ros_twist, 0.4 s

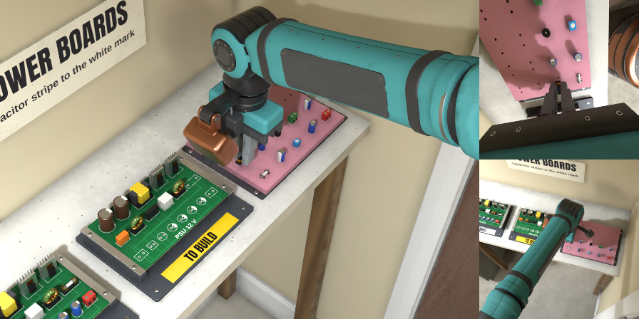R 740 -35 25, 0 0 -100, -99 -14 0, 9. Camera 173 539 873, 48 -48 -73, -68 -73 3

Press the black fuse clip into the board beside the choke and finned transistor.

twist: {linear: {x: 0.032, y: 0.160, z: 0.030}, angular: {x: 0.00, y: 0.00, z: 0.00}}
gripper: {position: 0.000}
